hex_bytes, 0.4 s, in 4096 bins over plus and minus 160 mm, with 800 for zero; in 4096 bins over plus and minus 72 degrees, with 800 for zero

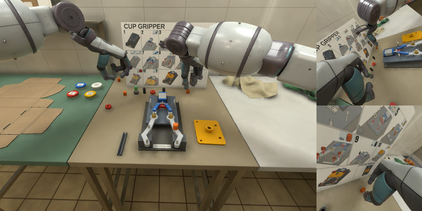R 154 338 626, 0 100 0, 78 0 63, 14, tips 22 34 153, 23 82 155, 9 54 93. L -171 276 562, 0 100 0, -83 0 -55, 8, tips 24 -38 134, 26 -78 135, 8 -54 93. Base. Camera 392, 0 60 80, 100 0 0

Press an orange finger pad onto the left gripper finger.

84A800961800800800E09800800800800800800800800800800800800800800800EEE800800800800800800800800800800800800
